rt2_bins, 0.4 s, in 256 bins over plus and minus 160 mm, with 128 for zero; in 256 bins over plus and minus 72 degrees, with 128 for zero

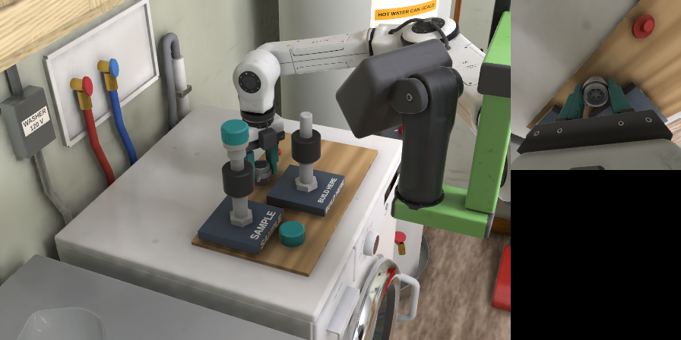R 852 -260 38, 0 0 -100, -57 -82 0, 44. Base. Camera 348 756 799, 38 -74 -56, -90 -42 -5

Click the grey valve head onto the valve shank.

0 128 128 142 128 128 145 161 128 128 128
